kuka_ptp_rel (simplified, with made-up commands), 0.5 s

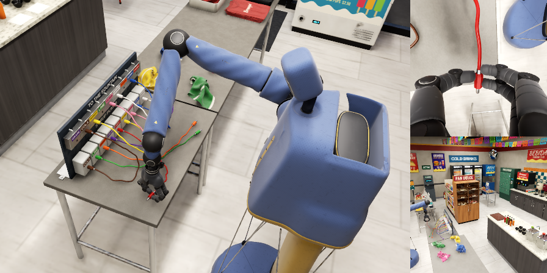R joints 105 3 -123 111 -55 2 28, 596 119 91, 1 0 -100, -97 25 -1, 9, tips 0 -17 157, 15 12 159, -15 16 159. Torso joints 762. Base. Camera 150 1082 1547, 16 -69 -71, -95 -30 8

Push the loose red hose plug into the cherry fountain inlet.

PTP_REL {A1 2.88, A2 5.81, A3 2.63, A4 8.54, A5 -2.81, A6 -0.88, A7 17.97}
GRIP(0.0)
